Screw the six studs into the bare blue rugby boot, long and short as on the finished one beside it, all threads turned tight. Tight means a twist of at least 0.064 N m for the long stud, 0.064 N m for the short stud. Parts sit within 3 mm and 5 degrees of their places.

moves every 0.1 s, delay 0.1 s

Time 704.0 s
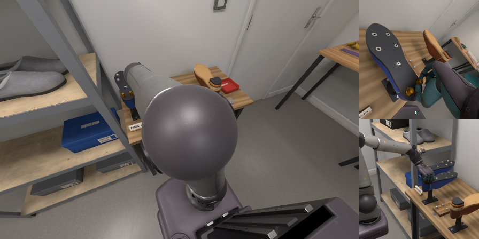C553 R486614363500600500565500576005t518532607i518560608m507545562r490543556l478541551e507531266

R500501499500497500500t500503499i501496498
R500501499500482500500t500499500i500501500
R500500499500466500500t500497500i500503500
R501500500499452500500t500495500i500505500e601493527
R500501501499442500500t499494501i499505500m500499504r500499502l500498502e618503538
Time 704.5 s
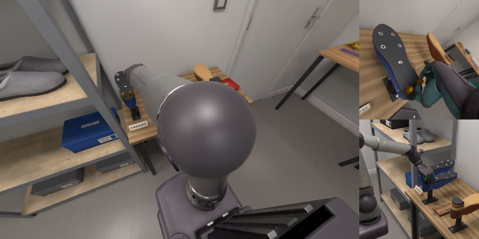C553 R486614363501600500553499585008t518531607i518562608m507545562r490543556l478541551e514529267

R500501501500437500500t499498500i499505500m500499506r500498506l500498505
R500500501501435501500i499502500r500499504l500499504
R499499501501435501500m500500506r500498506l501500503
R499499501501435501500m500500506r500499505l501500504
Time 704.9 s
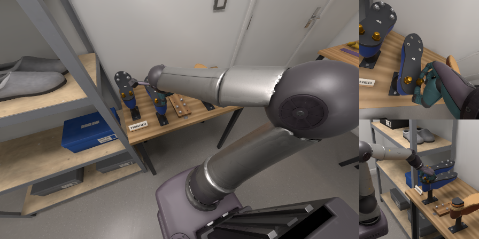C553 R485614364501600499499501600014t517527607i517567608m507544567r490542559l478539554e552532280

R500500502500436501500l501499504
R500500502500434500500
R499501501500431500500m499500501r500500501l500500502
R499502501500440501500t500505500i500495500e526584570
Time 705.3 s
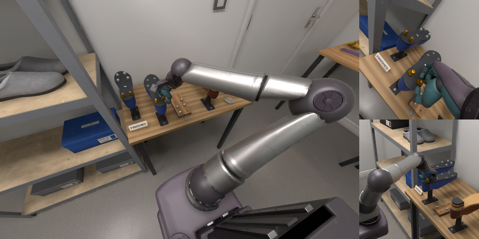C553 R485614364501600500427501568013t517527607i517567608m507544573r490541565l479539559e582555301

R499502500500460501500
Ri501495500m500500501
Ri501494500
R500499499500497500500t500496500i501494500
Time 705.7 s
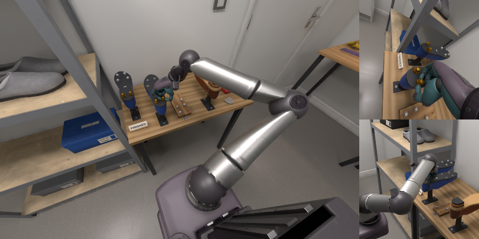C553 R484614364500600500403500524008t517531607i518563608m506544574r490541566l479539560e588576318

Rt500498499i500498499
R501499499500512500500t501501498i501497497m500500498r500500499l500500499
R502499498501535500500t501506498i501495496m500500497r500500497l501500497e496457461
R502499498501554500500t501507497i501493495m500500497
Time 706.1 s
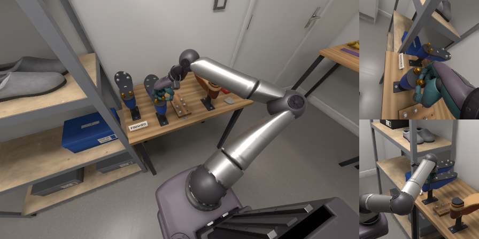C553 R484614364500600500402500521008t517530606i518561609m506544574r490541566l479539560e588576319

R502499497501563500500t500507497i501492495m500500497r500500497
R501500497501565501500m500500497r500500497l501500498
R501500497501566501500t500507497i502489494m500500497l501500498
R501500497501566501500m500500497r500500497l500500498
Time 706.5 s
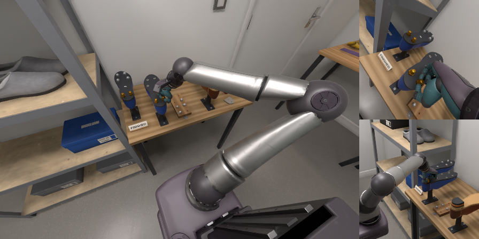C553 R485614364501600500428501569005t518533605i518561608m506544570r490540562l479539557e579550298

R501500498501565501500m500500497r500500497l500500498
R501501498501563500500m500500497l500500498e393465455
R501500498501561500500m500500497r500501497l500501498
R501500497501557500500m500500497l500501498e387492462
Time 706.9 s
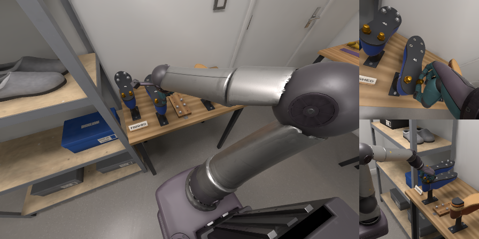C553 R485614364500600499499501600004t518533605i518561608m506544566r490540559l479539554e547531278

R500500497501554500500e391503469
R500500498501545500500t500504498i501494497
R500500498500529500500t500501500i500499500m500500501r500499501l500499501
R501500499500508500500t500498501i500502500m500500502
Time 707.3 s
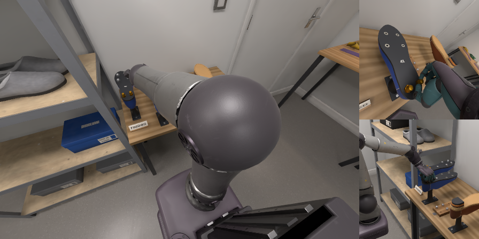C553 R485614363500600500551500586004t518533605i518561608m506544563r490541557l479540552e513529267

R501500499500483500500t500495500i500504499
R502499500500465500500t500494501i500504499
R502500500500454500500t500497500
R501501501500450500500i499502500m500500503r500500502l501500502
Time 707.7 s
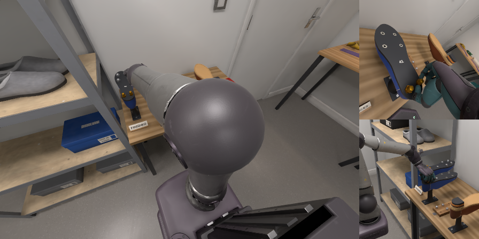C553 R485614363500600500556500583009t518530606i518564608m506544565r491540558l478539553e517529268

R500501501500449500500t499500500m500500506l501500503
R499501501500446500500m500500506r499501505l501499503
R500500501501442500500m500500505r500500504l500500502
R500499501501438501500m500500503r500499503l500500502
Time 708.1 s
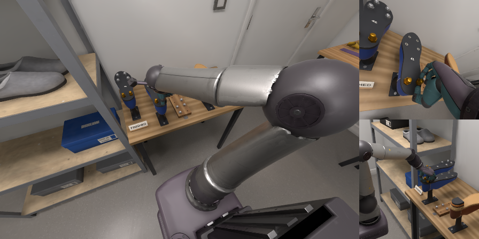C553 R485614364501600499497501600012t517528606i517567608m506544570r490540561l479539555e550532280

R500499501500436501500m500500502r500500502l500500502
R500500502500435501500m500500502r500500502
R499501502500433500500l500500502
R499502501500433500500t501505500i501495500r500500502l500500502
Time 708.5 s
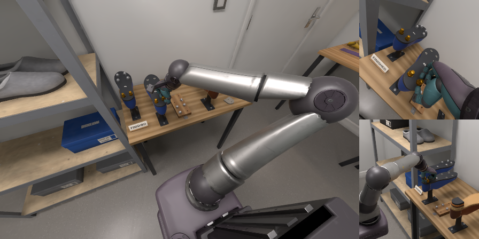C553 R485614364501600499440501580013t517528606i517567608m506544573r490540564l479539557e580552300

R499501500500447501500
R499501499500465501500i501495500
Rt500502500i500495500
Rt500496500i500497500
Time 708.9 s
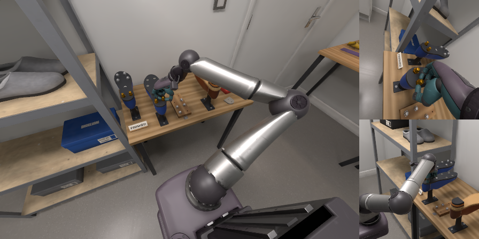C553 R484614364500600500404501526007t518532606i518563608m506544574r490540566l479539560e588576319

Rt500500499i500497499m500500499r500500499l500500499
Rt500504497i501495496m500500497r500500497l501500498
Rt501508496i502492495l501500497
Rm500500497r500500497
